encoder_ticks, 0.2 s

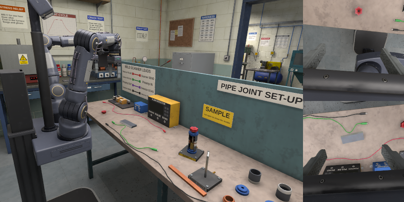R joints -45 19 -6 79 -14 94 41, 377 -35 1218, 0 0 -100, 1 100 0, 110. L joints 1 -3 10 91 -19 95 8, 353 276 1211, 0 0 -100, 1 -100 0, 110. Torso joints 540. Base. Camera -168 -1135 1401, 59 76 -28, 79 -61 3
1533,2267,1985,2952,1894,3123,2512,110,2062,2015,2163,3082,1827,3127,2142,110,540,0,0,2048

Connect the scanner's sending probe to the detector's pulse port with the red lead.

1544,2266,1965,2982,1872,3084,2548,70,2077,2030,2151,3098,1799,3081,2210,70,540,0,0,2048
